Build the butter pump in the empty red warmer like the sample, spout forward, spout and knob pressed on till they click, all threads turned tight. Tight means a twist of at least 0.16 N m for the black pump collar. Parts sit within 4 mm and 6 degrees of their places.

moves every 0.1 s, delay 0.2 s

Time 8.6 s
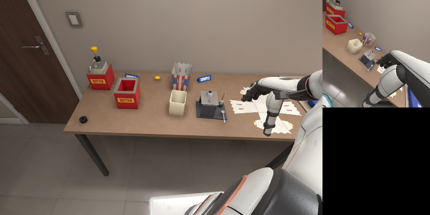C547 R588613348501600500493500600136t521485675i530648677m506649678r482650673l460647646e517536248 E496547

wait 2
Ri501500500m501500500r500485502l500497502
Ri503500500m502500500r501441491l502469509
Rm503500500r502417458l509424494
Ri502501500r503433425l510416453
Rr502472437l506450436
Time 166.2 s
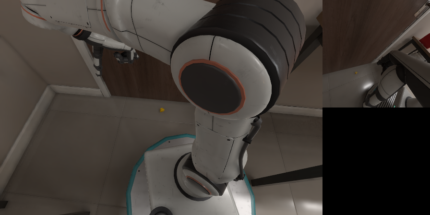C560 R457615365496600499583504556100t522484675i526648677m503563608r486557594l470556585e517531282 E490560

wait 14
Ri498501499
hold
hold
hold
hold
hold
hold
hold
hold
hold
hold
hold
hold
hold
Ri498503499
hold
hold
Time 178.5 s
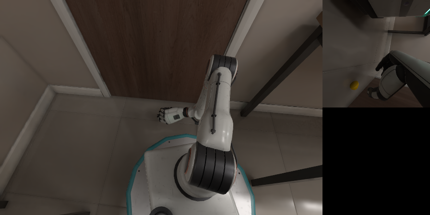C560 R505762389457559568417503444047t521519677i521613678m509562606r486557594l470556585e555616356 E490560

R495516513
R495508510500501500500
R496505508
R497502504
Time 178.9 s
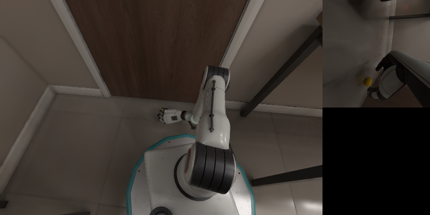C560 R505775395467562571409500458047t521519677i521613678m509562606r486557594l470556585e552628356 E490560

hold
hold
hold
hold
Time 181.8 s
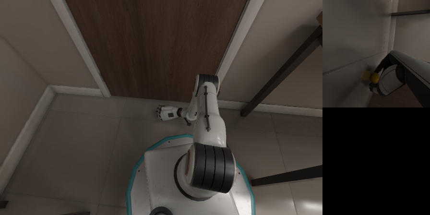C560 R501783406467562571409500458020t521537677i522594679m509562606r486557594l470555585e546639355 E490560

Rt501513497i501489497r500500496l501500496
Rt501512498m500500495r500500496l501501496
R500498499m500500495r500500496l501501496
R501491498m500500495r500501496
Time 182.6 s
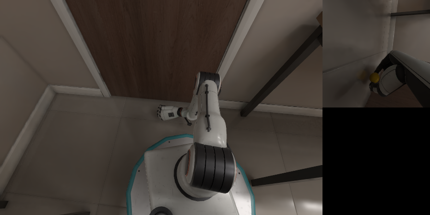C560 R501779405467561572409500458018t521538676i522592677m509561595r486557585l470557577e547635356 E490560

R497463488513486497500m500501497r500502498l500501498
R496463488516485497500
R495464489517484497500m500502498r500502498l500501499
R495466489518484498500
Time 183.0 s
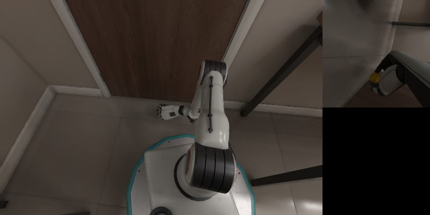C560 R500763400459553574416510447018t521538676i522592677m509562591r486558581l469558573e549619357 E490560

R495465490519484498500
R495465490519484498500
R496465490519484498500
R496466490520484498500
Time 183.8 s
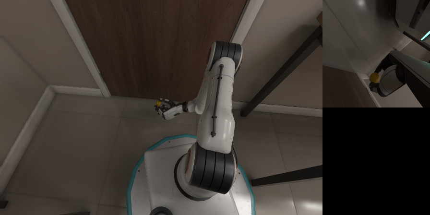C560 R495733391430518569446549432019t521538676i522592677m509564589r486560580l469559572e552597354 E490560

R496467491520485500500
R496467492520485500500
R496467492520486500500
R496468492520486501500
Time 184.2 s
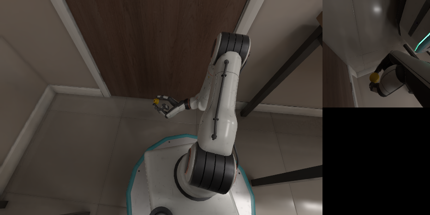C560 R492716385414500551464572440019t521538676i522593677m509564589r486560580l469559572e552587351 E490560

R496467493520486501500
R496468494520486501500
R496469493520486501500
R495470493520486501500
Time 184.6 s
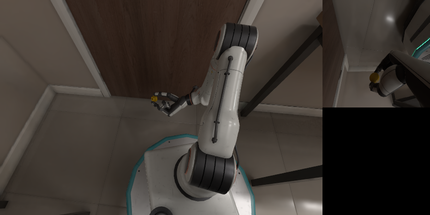C560 R490703381406489533474586456019t521538676i522593677m509564589r486560580l469559572e551577347 E490560

R495469494520486501500
R495469494520485501500
R495470494520485501500
R494470495520486501500
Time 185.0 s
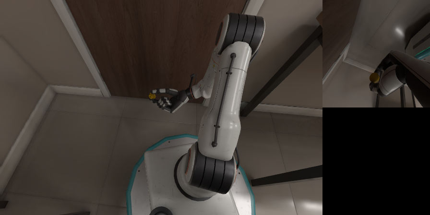C560 R487687377402482504482597482019t521538676i522593677m509564589r486560580l469559572e548568342 E490560

R494470495519486502500
R494471495519485502500
R495471495519485502500
R495471495519486502500
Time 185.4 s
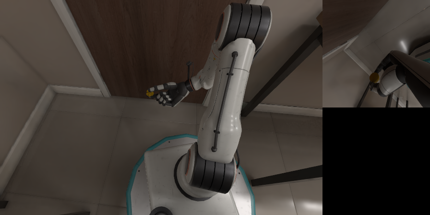C560 R485674373404485477483598508019t521538676i522593677m509564589r486560580l469559572e545559335 E490560

R494471495519485502500
R493470495519485502500
R494471495518485503500
R494472494518485503500
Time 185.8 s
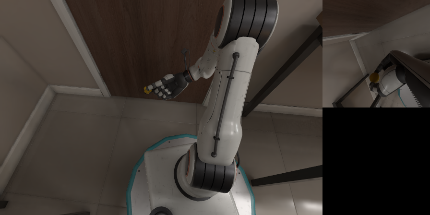C560 R483662369412494452476592532019t521538676i522593677m509564589r486560580l469559572e540551328 E490560

R494472494518485503500
R493471494519484503500
R493471493519484503500
R493471493518484503500
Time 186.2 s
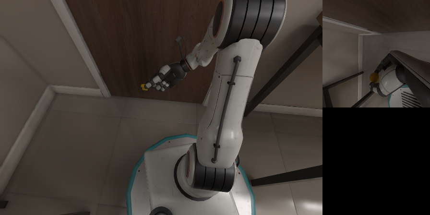C560 R481650366425508434464579550019t521538676i522593677m509564589r486560580l469559572e537545320 E490560

R494471493517484503500
R494472493517484504500
R494471492517484504500
R494472491516484504500
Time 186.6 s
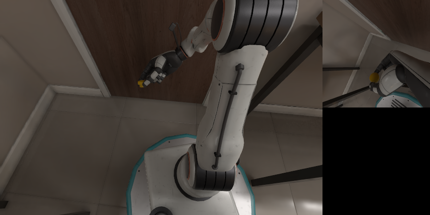C560 R479639362443527422449562559019t521538676i522593677m509564589r486560580l469559572e533539312 E490560

R493471491516483505500
R493471490516483505500
R494471490516483505500
R494469489516482505500
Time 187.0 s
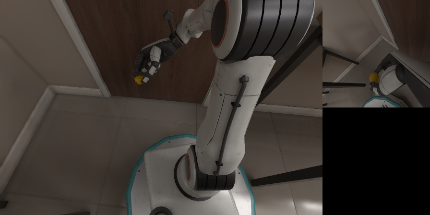C560 R477627358461545420430543558019t521538676i522593677m509564589r486560580l469559572e531535303 E490560

R493469489514483505500
R493469489513483506500
R495472490512485506500
R496474492509488505500
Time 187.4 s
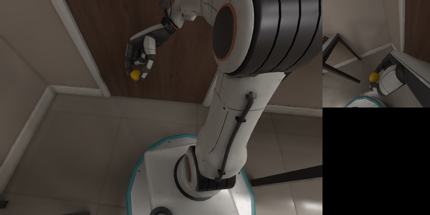C560 R475615354479563425414524545019t521538676i522593677m509564589r486560580l469559572e529532294 E490560

R497478494505492503500
R498483497502495502500
R500489499
R500494500
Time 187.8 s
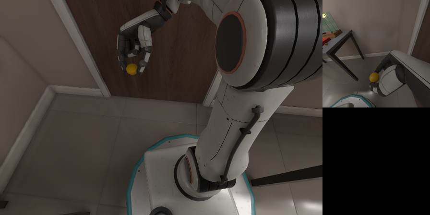C560 R473604351487573433406512531019t521538676i522592677m509564589r486560580l469559572e529531288 E490560

R500498499500500500500
R501500499
hold
hold
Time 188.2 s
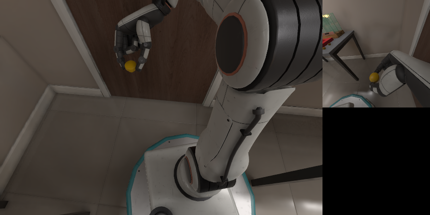C560 R473601351488573433405512529019t521538676i522592677m509564589r486560580l469559572e529531288 E490560

hold
R500498500
R500496500
R501493499e500494500
R501490499e500489500
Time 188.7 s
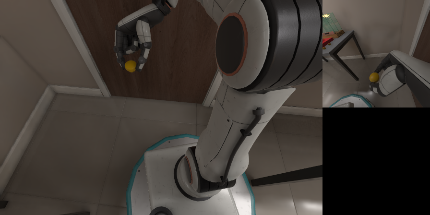C560 R473601351488573433405512529019t521538676i522593677m509564589r486560580l469559572e529531288 E490560

R501487500e500486500
R500485500e500484501
R500480499e500480500
R500478499e500479500
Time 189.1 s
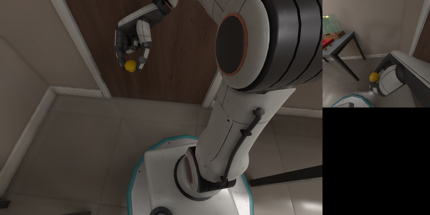C560 R473601351488573433405512529019t521538676i522592677m509564589r486560580l469559572e529531288 E490560

R501476499e500479499
R501474500e500480499
R501475500e500480499
R501479499e500480500
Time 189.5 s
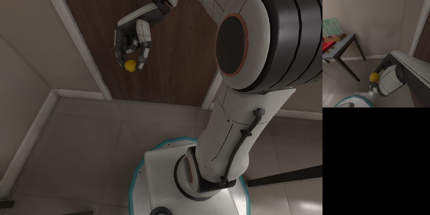C560 R473600351488573433405512529019t521538676i522592677m509564589r486560580l469559572e529532288 E490560

R500480499e500480501
R500480500e500480501
R501480500e500480501
R501479499e500480500
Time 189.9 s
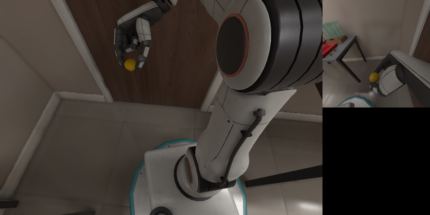C560 R473600351488573433405512529019t521538676i522593677m509564589r486560580l469559572e529532288 E490560

R501480499e500480500
R500479499e500480500
R500480500e500480500
R501478500e500480500
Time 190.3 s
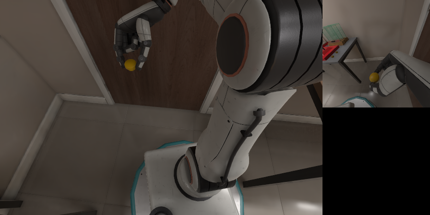C560 R473600351488573433405512529019t521538676i522592677m509564589r486560580l469559572e529532288 E490560

R501478499t502512497i501490498r499501499e500480500
R501480499e500480500
R500481499e500480501
R500480500e500480501
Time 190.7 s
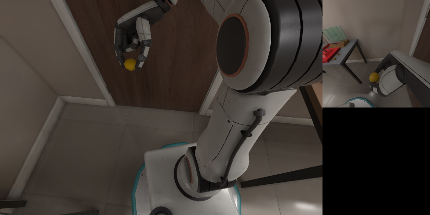C560 R473599351488573433405512529019t521538676i521593678m509564589r486561579l469559572e529532288 E490560

R501478500e500480500
R501478499e500480500
R501479499e500479500
R501481499e500479501
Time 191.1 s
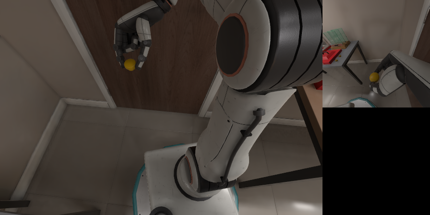C560 R473599351488573433405512529019t521538676i521593678m510564589r485561579l469559572e529532288 E490560

R501479500e500479500
R500479500e500480500
R500477499e500480500
R501479499e500480500
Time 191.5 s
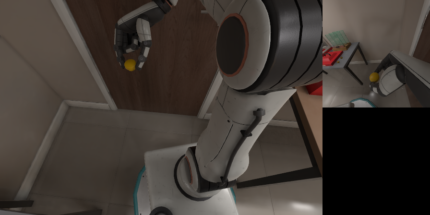C560 R473600351488573433405512529019t521538676i521593678m510564589r485561579l469559572e529532288 E490560

R501479499e500479500
R501479500e500479500
R500478500e500479500
R501478499e500479500
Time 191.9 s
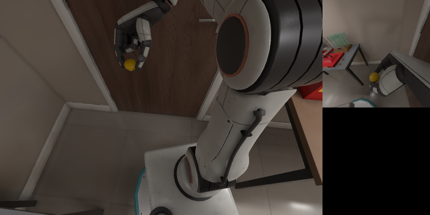C560 R473600351488573433405512529019t521538676i521593678m510564589r485561579l469559572e529532288 E490560

R501480499e500480500
R501480499e500480500
R500479499e500480500
R501479499e500480500
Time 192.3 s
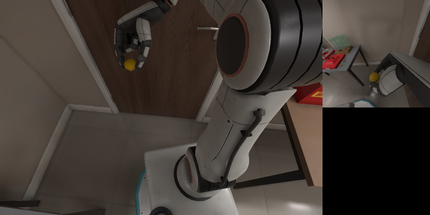C560 R473600351488573433405512529019t521538676i521593678m510564589r485561579l469559572e529532288 E490560

R501479500e500480500
R501480500e500480501
R500479499e500479500
R501479499e500479500
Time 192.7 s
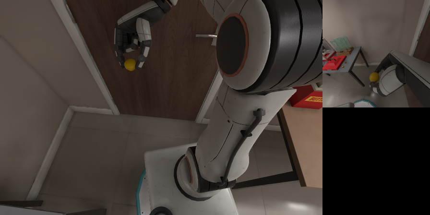C560 R473600351488573433405512529019t521538676i521593678m510564589r485561579l469559572e529532288 E490560

R501480499e500479500
R501484499e500480501
R500486499e500482501
R500489500e500487501
